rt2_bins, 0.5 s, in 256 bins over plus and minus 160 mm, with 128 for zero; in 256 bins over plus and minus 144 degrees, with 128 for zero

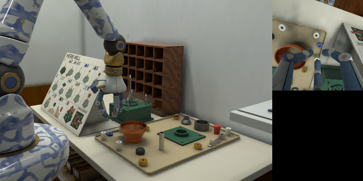R 421 75 908, -1 7 -100, 26 96 7, 26, tips 0 -21 147, 18 11 146, -18 11 146. Base. Camera -52 -717 1219, 57 79 -23, 81 -59 1

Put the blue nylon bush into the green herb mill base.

0 128 130 123 128 128 128 212 128 130 128 127 127 128 129 127 128 128 128 128
